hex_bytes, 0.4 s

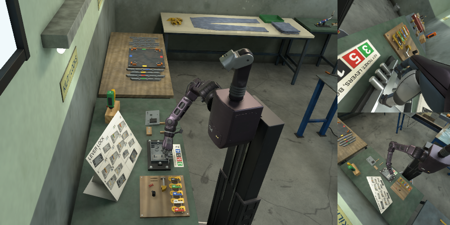R 72 1241 1306, -23 97 -1, 9 1 -100, 36, tips 13 6 105, 13 73 105, 5 37 53, -9 35 47, -18 35 43. Base. Camera 1270, 4 58 81, 100 -7 0

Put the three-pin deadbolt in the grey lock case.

81180380A800800800BBD800800800800800800800800800800800800800800800800800800
